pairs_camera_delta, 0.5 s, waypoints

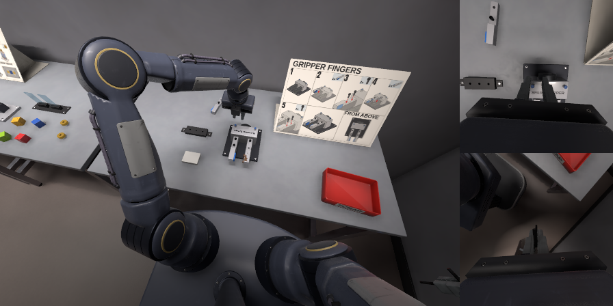R 442 270 358, 1 53 85, 89 -38 23, 4. L 36 -152 716, 6 30 95, 97 22 -13, 23. Base. Head 13 58. Camera 645, 0 -52 -85

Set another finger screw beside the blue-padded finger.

R: position x=+0 y=+0 z=+0 rotation rx=+0.1 ry=+0.0 rz=+0.0 grip=-4 | L: position x=+46 y=+81 z=-37 rotation rx=-0.3 ry=-1.5 rz=-2.3 | base forward=+0 left=+0 turn_left=+0.0
